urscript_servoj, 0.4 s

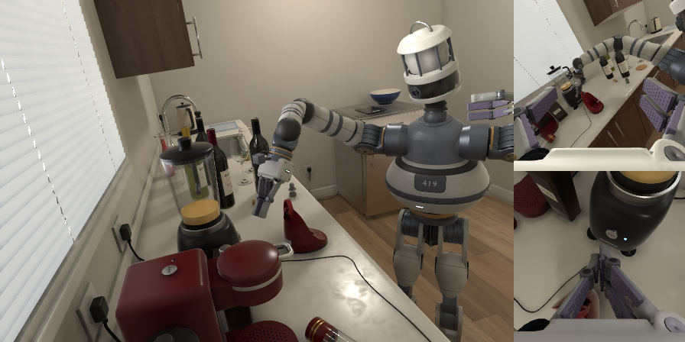R joints 142 40 46 78 -81 -61 -135, 570 -339 1049, 57 -15 -81, -25 -97 0, 0. L joints 145 76 79 121 -6 -43 107, 266 98 1249, 10 -99 -7, -90 -7 -43, 120. Torso joints 442. Camera 1193 120 1451, -76 -55 -35, -54 83 -15
servoj([2.4857, 0.6999, 0.8097, 1.3540, -1.4051, -1.0562, -2.3546]) # right
rq_move(255) # right
servoj([2.5334, 1.3295, 1.3818, 2.1180, -0.1091, -0.7480, 1.8607]) # left
rq_move(0) # left
set_torso([0.442])

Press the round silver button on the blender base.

servoj([2.6460, 0.6521, 0.8410, 1.3661, -1.3042, -1.2226, -2.3613]) # right
rq_move(86) # right
servoj([2.5354, 1.3297, 1.3819, 2.1188, -0.1112, -0.7469, 1.8634]) # left
